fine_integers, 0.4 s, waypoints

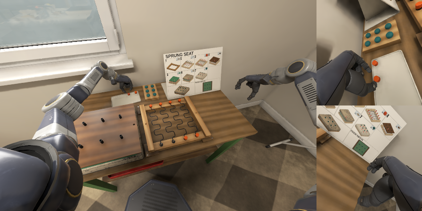R 654 -354 172, 0 0 -100, 90 43 0, 72, tips 15 3 125, 23 90 126, 6 91 126, -10 40 66, -21 39 60. L 669 348 48, 0 0 -100, -73 68 0, 14, tips 15 -27 124, 15 -67 126, 6 -44 74, -10 -40 66, -22 -39 59. Base. Head 11 50. Camera 110 15 611, 63 13 -77, 19 -98 0
65439,-35354,17151,-16740,-26578,48,7213,1498,311,12463,2348,8980,12568,603,9069,12573,-1021,4020,6594,-2125,3906,5951,66916,34820,4790,12504,-28794,23,1400,1509,-2651,12436,1537,-6731,12555,644,-4372,7372,-1000,-4040,6604,-2173,-3910,5934,0,0,0,1958,8700

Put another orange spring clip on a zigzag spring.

65432,-35372,17147,-16734,-26564,40,7271,1508,278,12464,2343,8941,12565,600,9089,12575,-1033,4035,6531,-2086,3912,5953,66930,34841,2047,12534,-28871,-85,1434,1517,-2628,12439,1525,-6625,12549,640,-4384,7363,-1008,-4043,6557,-2151,-3911,5936,1,-4,0,1952,8701
